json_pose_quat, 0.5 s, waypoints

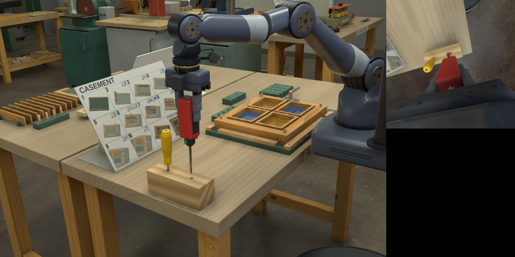R 321 592 257, 0 1 -100, -100 0 0, 42. Base. Camera -336 1410 642, 57 -73 -38, -80 -60 -4
{"arm": {"position": [0.321, 0.592, 0.257], "rotation": [0.004, -0.705, 0.709, 0.000], "gripper": 0.042}, "base": [0.000, 0.000, 0.000]}

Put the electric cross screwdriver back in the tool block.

{"arm": {"position": [0.321, 0.591, 0.226], "rotation": [0.001, -0.709, 0.706, 0.000], "gripper": 0.032}}
